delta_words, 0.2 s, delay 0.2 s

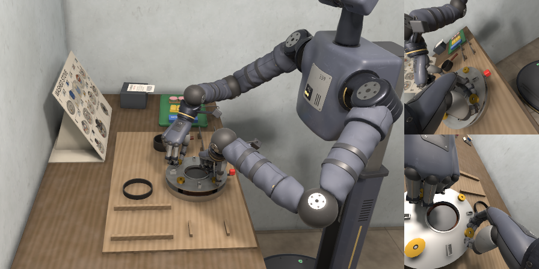R -36 805 1273, 0 100 1, -54 1 -84, 20, tips 15 29 124, 24 66 125, 6 64 125, -9 43 56, -22 41 51. L 87 805 1176, 0 100 0, 20 0 -98, 21, tips 16 -28 124, 23 -64 125, 6 -64 125, -10 -42 56, -22 -42 51. Base. Camera 1732, 3 48 87, 100 -5 0

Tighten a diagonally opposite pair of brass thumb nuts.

R left 1 tipnear 1 ccw 49 open 17t500491500i500508500m500509500r499499503l500499503 L right 2 ccw 41 open 16t500508500i500492500m500491500r500501504l500500503
